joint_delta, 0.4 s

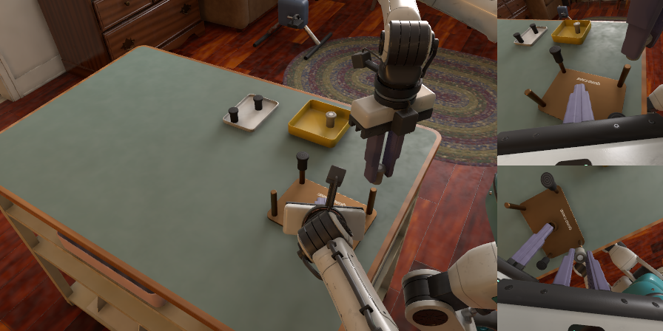R joints 107 32 -90 121 -74 90 -31, 335 -88 126, 0 0 -100, -87 -50 0, 25. L joints 85 35 -101 103 113 -31 -40, 434 -68 45, 1 -79 -62, -100 0 -1, 0. Torso joints 226. Base. Camera 450 497 689, 16 -71 -69, -99 -16 -7

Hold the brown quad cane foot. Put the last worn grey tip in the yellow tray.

R502499503491505505493475 L498489487489490497507500 T499 B500500500
